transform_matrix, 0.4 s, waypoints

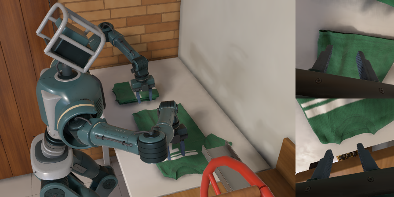R 397 -259 903, 11 -21 -97, 99 -1 11, 50. L 393 169 901, 10 0 -99, 99 -1 10, 50. Base. Camera -5 -1206 1863, 24 80 -56, 96 -29 -1
right matrix: 0.028 0.994 0.106 0.397 0.977 -0.005 -0.214 -0.259 -0.212 0.110 -0.971 0.903; gripper: 0.050
left matrix: 0.005 0.995 0.103 0.393 1.000 -0.006 0.005 0.169 0.005 0.103 -0.995 0.901; gripper: 0.050
base: 0.000 0.000 0.000

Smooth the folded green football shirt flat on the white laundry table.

right matrix: -0.001 1.000 0.022 0.512 1.000 0.002 -0.029 -0.257 -0.029 0.022 -0.999 0.886
left matrix: 0.002 1.000 0.012 0.508 1.000 -0.002 0.007 0.169 0.007 0.012 -1.000 0.884
